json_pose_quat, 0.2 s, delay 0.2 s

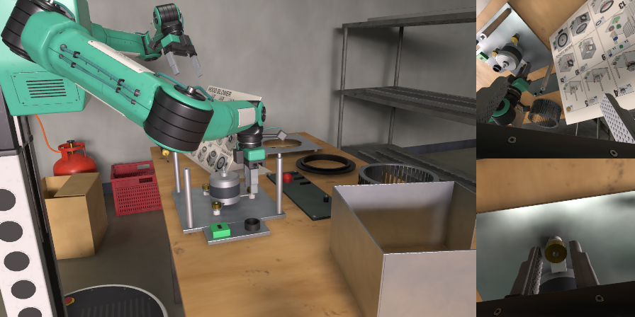R 545 -231 44, 1 -1 -100, 4 -100 1, 33. L 437 107 343, 22 -42 -88, 73 67 -14, 110. Base. Camera 251 -1157 439, 26 92 -30, 96 -28 -3
{"right": {"position": [0.545, -0.231, 0.044], "rotation": [0.007, 1.000, 0.018, 0.003], "gripper": 0.033}, "left": {"position": [0.437, 0.107, 0.343], "rotation": [0.188, 0.375, 0.894, -0.158], "gripper": 0.110}, "base": [0.000, 0.000, 0.000]}

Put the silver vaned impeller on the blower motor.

{"right": {"position": [0.545, -0.231, 0.050], "rotation": [0.008, 1.000, 0.015, 0.004], "gripper": 0.031}}
